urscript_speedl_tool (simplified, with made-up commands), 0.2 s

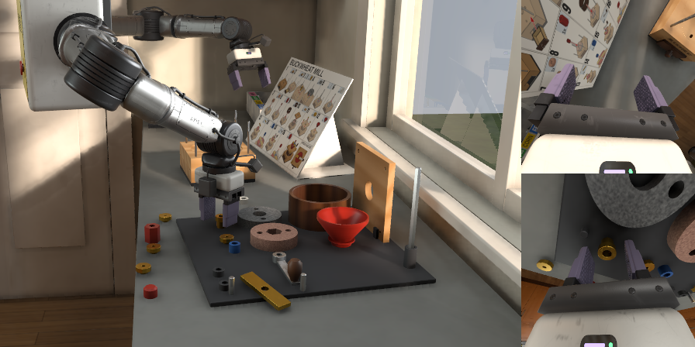R -78 525 1374, 0 100 0, 80 0 -59, 50. L -20 363 2071, 28 88 -39, -81 0 -58, 94. Base. Camera 563, 1 30 95, 100 -2 0

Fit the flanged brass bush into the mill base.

right: speedl(in_tool([0.000, 0.000, 0.000, 0.00, 0.00, 0.00]), a=5)
right: rq_move(227)
left: speedl(in_tool([0.000, 0.000, 0.000, 0.00, 0.00, 0.00]), a=5)
left: rq_move(0)
set_base([0.000, 0.000, 0.00])
